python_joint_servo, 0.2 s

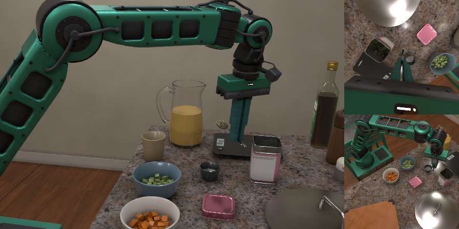R joints -23 30 12 69 6 82 85, 825 294 139, -6 8 -100, -84 -54 0, 7. Camera 787 -543 491, -15 93 -34, 99 16 1
arm.servo_j([-0.405, 0.519, 0.216, 1.196, 0.100, 1.426, 1.489])
arm.gripper.move(0.007)

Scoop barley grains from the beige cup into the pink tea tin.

arm.servo_j([-0.416, 0.572, 0.167, 1.096, 0.153, 1.460, 1.531])
arm.gripper.move(0.000)
